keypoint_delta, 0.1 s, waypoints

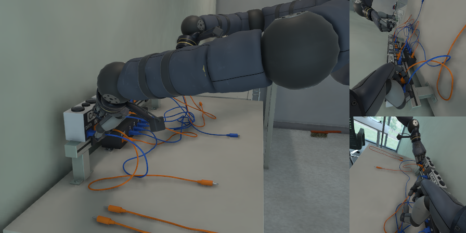R 26 253 976, 12 99 -12, -63 -1 -78, 16, tips 17 25 106, 17 68 107, 7 44 74, -10 40 66, -21 39 60. L -169 288 735, -57 80 22, -27 7 -96, 0, tips 19 -37 106, 20 -53 108, 7 -45 63, -10 -43 56, -22 -42 51. Base. Camera 397, 0 31 95, 100 -1 0

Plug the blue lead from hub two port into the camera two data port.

R501499500500501500500501500t500500500i500500500m500500499l500500500 L503501500497499495500498504t499504500i498493499m500502508r500502505l501502506 B499500500
